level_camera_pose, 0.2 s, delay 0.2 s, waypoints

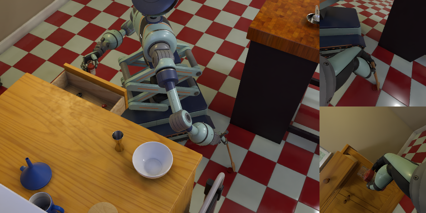R -401 1469 1521, 27 1 -96, -96 -5 -27, 36, tips 15 21 124, 21 72 125, 4 72 126, -13 72 122. L 420 1821 1223, 65 75 -10, 21 -31 -93, 0, tips 16 -48 121, 22 -68 129, 4 -57 125, -10 -43 56. Camera 2081, 0 77 64, 100 0 0
R400867630527501404404495473036t500500500i500500500m500500500r500500500 L605955556565575490521469407000t500500500i500500500m500500500r500500500

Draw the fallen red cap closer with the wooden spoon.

R400867630527501404404496473021t500523494i500490498m500492497r501496499 L604955556565576490522469407000t502492496i499510499m500498501
